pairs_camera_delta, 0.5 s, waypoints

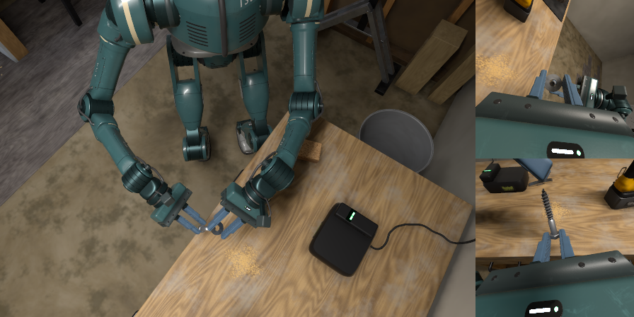R -107 184 864, 70 65 30, -48 74 -48, 18. L -47 175 784, -65 68 34, -76 -57 -32, 32. Camera 954, 1 -38 -92

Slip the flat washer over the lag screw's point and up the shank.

R: position x=+0 y=+0 z=+0 rotation rx=-0.1 ry=+0.0 rz=+0.0 grip=-18 | L: position x=-9 y=+3 z=+12 rotation rx=-0.1 ry=-0.1 rz=+0.0 grip=-3
